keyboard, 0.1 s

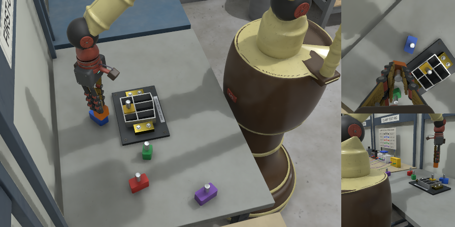R -227 879 769, 0 100 -1, 40 1 91, 16. Camera 1866, 0 77 64, 100 0 0

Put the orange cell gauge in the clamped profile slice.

> d10 w18 e7 x16
